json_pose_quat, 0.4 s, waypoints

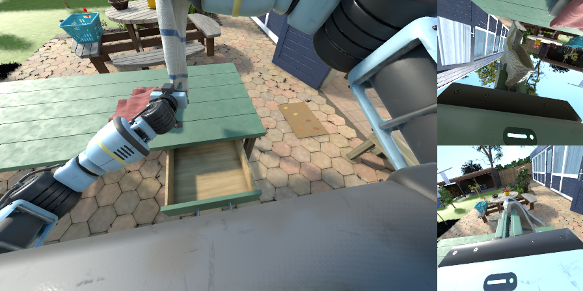R 715 34 1347, 100 6 0, 6 -100 1, 6. L 694 52 1013, 96 -23 -15, 23 97 -1, 8. Base. Head -10 55. Camera 168 -13 1339, 56 -10 -82, -17 -98 0
{"right": {"position": [0.715, 0.034, 1.347], "rotation": [0.019, -0.707, -0.024, -0.707], "gripper": 0.006}, "left": {"position": [0.694, 0.052, 1.013], "rotation": [0.648, 0.087, 0.752, -0.080], "gripper": 0.008}, "base": [0.000, 0.000, 0.000], "head": [-0.176, 0.959]}

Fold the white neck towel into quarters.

{"right": {"position": [0.714, 0.035, 1.348], "rotation": [0.019, -0.706, -0.025, -0.708], "gripper": 0.007}, "left": {"position": [0.693, 0.053, 1.014], "rotation": [0.649, 0.086, 0.752, -0.079], "gripper": 0.009}, "head": [-0.173, 0.959]}
